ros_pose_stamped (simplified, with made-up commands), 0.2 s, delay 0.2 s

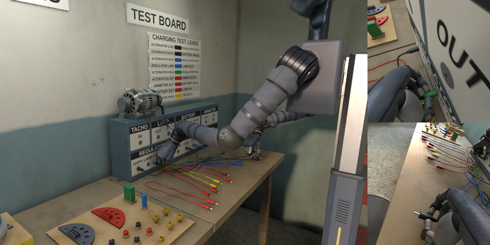R 305 -111 26, -26 9 -96, 32 95 0, 1, tips 18 35 106, 19 57 108, 7 46 62, -10 43 56, -22 42 51. L 651 277 46, 46 -25 -85, -3 -96 26, 0, tips 16 -36 105, 18 -57 108, 7 -45 63, -10 -43 56, -22 -41 51. Base. Camera -129 1115 496, 59 -78 -21, -80 -60 0
right_pose: {position: {x: 0.3050, y: -0.1112, z: 0.0258}, orientation: {x: -0.162, y: -0.977, z: -0.023, w: 0.135}}
right_gripper: {position: 0.0010}
right_thumb: {thumb_x: 0.0181, thumb_y: 0.0352, thumb_z: 0.1058}
right_index: {index_x: 0.0186, index_y: 0.0568, index_z: 0.1075}
right_middle: {middle_x: 0.0068, middle_y: 0.0455, middle_z: 0.0621}
right_ring: {ring_x: -0.0099, ring_y: 0.0427, ring_z: 0.0559}
right_little: {little_x: -0.0218, little_y: 0.0420, little_z: 0.0507}
left_pose: {position: {x: 0.6509, y: 0.2769, z: 0.0460}, orientation: {x: 0.963, y: 0.018, z: 0.234, w: 0.133}}
left_gripper: {position: 0.0000}
left_thumb: {thumb_x: 0.0158, thumb_y: -0.0362, thumb_z: 0.1055}
left_index: {index_x: 0.0183, index_y: -0.0573, index_z: 0.1084}
left_middle: {middle_x: 0.0068, middle_y: -0.0452, middle_z: 0.0626}
left_ring: {ring_x: -0.0098, ring_y: -0.0433, ring_z: 0.0561}
left_little: {little_x: -0.0223, little_y: -0.0415, little_z: 0.0509}
base: {forward: 0.0000, left: 0.0000, turn_left: 0.000}

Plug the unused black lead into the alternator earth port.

right_pose: {position: {x: 0.3196, y: -0.1157, z: 0.0393}, orientation: {x: -0.264, y: -0.954, z: -0.030, w: 0.140}}
right_gripper: {position: 0.0000}
right_thumb: {thumb_x: 0.0193, thumb_y: 0.0463, thumb_z: 0.0998}
right_index: {index_x: 0.0211, index_y: 0.0457, index_z: 0.1013}
right_middle: {middle_x: 0.0068, middle_y: 0.0456, middle_z: 0.0622}
right_ring: {ring_x: -0.0100, ring_y: 0.0429, ring_z: 0.0558}
right_little: {little_x: -0.0212, little_y: 0.0413, little_z: 0.0509}
left_pose: {position: {x: 0.6476, y: 0.2763, z: 0.0503}, orientation: {x: 0.962, y: 0.016, z: 0.238, w: 0.134}}
left_gripper: {position: 0.0058}
left_thumb: {thumb_x: 0.0158, thumb_y: -0.0317, thumb_z: 0.1063}
left_index: {index_x: 0.0181, index_y: -0.0614, index_z: 0.1082}
left_middle: {middle_x: 0.0068, middle_y: -0.0451, middle_z: 0.0627}
left_ring: {ring_x: -0.0104, ring_y: -0.0432, ring_z: 0.0553}
left_little: {little_x: -0.0217, little_y: -0.0421, little_z: 0.0503}
base: {forward: 0.0002, left: 0.0000, turn_left: -0.001}
